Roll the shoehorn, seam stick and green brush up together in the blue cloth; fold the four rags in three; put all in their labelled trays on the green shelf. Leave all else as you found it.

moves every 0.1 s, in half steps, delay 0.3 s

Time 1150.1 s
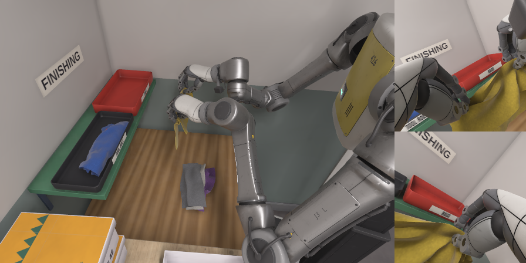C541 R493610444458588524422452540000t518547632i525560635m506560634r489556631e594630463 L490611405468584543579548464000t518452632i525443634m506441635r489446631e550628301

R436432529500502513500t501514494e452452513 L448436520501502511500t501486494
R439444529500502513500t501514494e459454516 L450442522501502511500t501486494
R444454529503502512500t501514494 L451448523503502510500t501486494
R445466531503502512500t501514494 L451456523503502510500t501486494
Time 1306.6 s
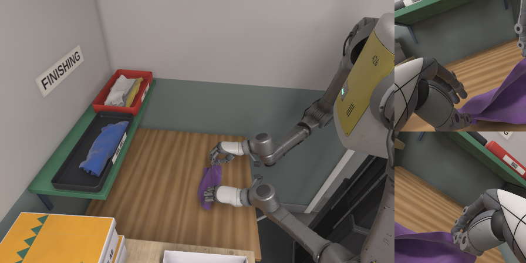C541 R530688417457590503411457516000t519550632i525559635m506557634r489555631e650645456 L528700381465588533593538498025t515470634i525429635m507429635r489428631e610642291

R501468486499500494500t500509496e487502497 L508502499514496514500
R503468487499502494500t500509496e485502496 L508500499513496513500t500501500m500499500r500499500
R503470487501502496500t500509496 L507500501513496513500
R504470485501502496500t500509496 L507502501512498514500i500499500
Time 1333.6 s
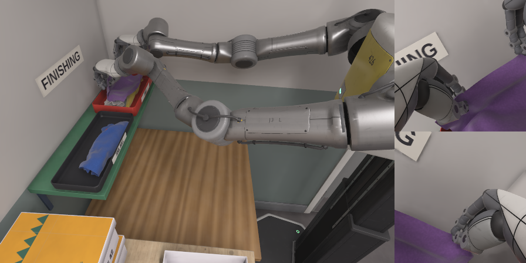C541 R423604486462592511413461531000t519551632i525559635m506557635r489554631e552579463 L420608445471592527589536473000t518452633i525440635m506443635r489446631e520586362

R515506497500502490500t500510496 L510506497499502492500t501488495
R511502496500502490500t500510496 L507502498500500490500t501488495
R508500496499500492500t500510496 L505500497500500490500t501488495
R507498498499500492500t500510496 L505498497501502493500t501488495
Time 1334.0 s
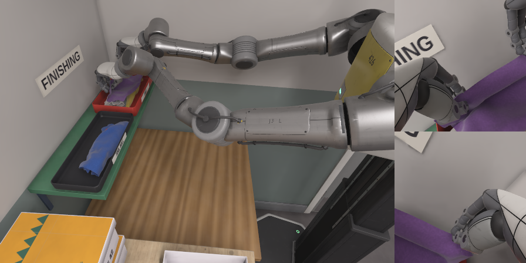C541 R426606485468594510411466531000t519551632i525559635m506557635r489554631e553580463 L423611445477594527591530472000t518452633i525440635m506442635r489446631e520586362

Rt500510496 Lt501488495
Rt500510496 Lt501488495
Rt500510496 Lt501488495
Rt500510496 Lt501488495
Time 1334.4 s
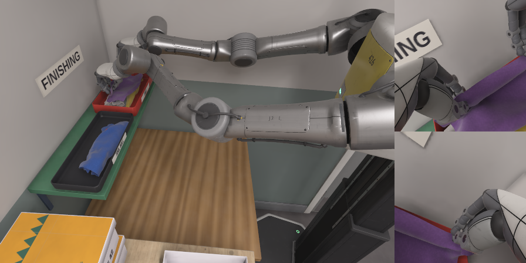C541 R427607485475596510409473532000t519551632i525559635m506557635r489554631e551577462 L423612445484595527593524472000t518452633i525440635m506442635r489446631e519584363

Rt500510496 Lt501488495
Rt500510496 Lt501488495
Rt500510496 Lt501488495
Rt500510496 Lt501488495
R511498496t500510496 L507498495t501488495
R512498494t500510496 L508498493t501488495
Rt500510496 Lt501488495
Rt500510496 Lt501488495
Rt500510496 Lt501488495
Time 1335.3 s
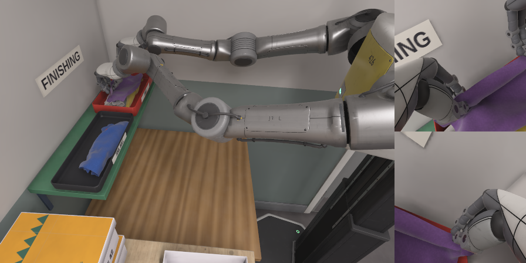C541 R428607485475596510409473532000t519551632i525559635m506557635r489554631e551577462 L423612445483595527593524472000t518452633i525440635m506442635r489446631e519584363

Rt500510496 Lt501488495
R510500497500500503500t500510496 L507498498499500502500t501488495
R521506496501502506500t500510496e513524516 L514500496501500506500t501488495
R528510497501502508500t500510496 L519502495501500508500t501488495
R528510497503502510500t500510496 L521504496501500508500t501488495
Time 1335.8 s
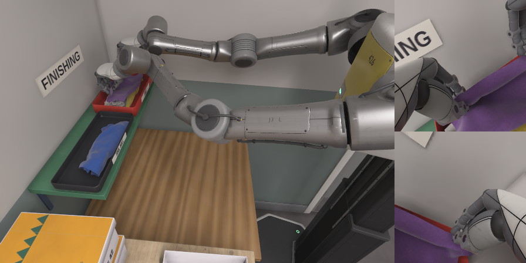C541 R428607485475596510409473532000t519551632i525559635m506557635r489554631e552578462 L424612445483595527593524472000t518452633i525440635m506442635r489446631e519585362

R528512497503502510500t500510495 L520502498500500510500t501488495e503516490
R527512495501502508500t500510495 L518504496501500511500t501488495
R524512496501502508500t500510496 L517504495501500511500t501488495
R524512496503502510500t500510496 L518504494501500511500t501488495
